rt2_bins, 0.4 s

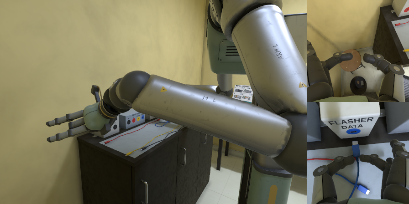R 477 -520 906, 50 -22 -84, -34 -94 4, 9, tips 0 -16 129, 23 77 146, 0 11 132, -23 77 146. L 486 304 1071, 76 -25 -60, -45 -87 -21, 20, tips 0 20 129, 23 -100 132, 0 -18 131, -23 -100 132. Base. Camera 122 715 1270, 30 -93 -20, -95 -31 1

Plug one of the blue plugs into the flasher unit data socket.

0 138 127 130 112 121 120 255 128 128 128 128 128 128 128 128 128 128 128 128 128 128 128 128 128 128 215 128 128 128 128 128 128 128 128 128 128 128 128 128 128 128
